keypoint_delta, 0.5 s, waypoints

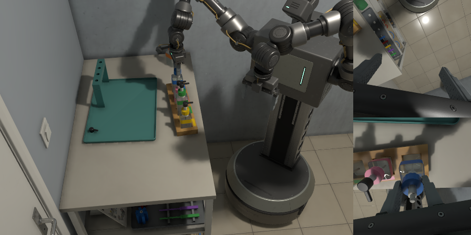R -38 1142 1478, 0 100 -1, -27 1 96, 37. L 278 957 1036, 0 100 0, 80 0 -60, 110. Base. Camera 1289, -3 71 71, 100 4 0

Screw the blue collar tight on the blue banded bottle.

R500502498446501523556501482 L500500500500500501500500501 B500500500
